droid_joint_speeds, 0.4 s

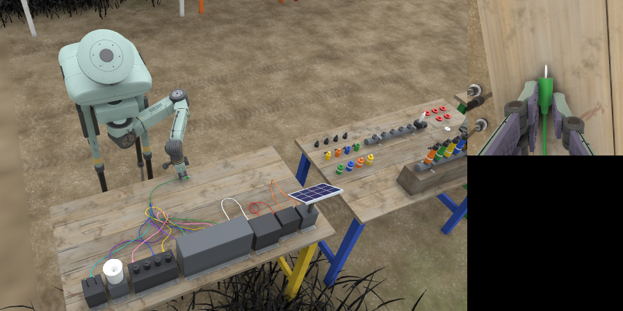R joints -110 101 82 139 -95 -95 -111, 457 244 841, -4 18 -98, 99 -12 -7, 14. Torso joints 599. Base. Camera 1774 -197 2399, -62 34 -71, 42 90 7

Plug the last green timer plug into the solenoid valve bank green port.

[0.04, 0.08, -0.24, -0.07, -0.23, -0.11, 0.03, 1.00, 0.000, 0.000, 0.000, 0.000]
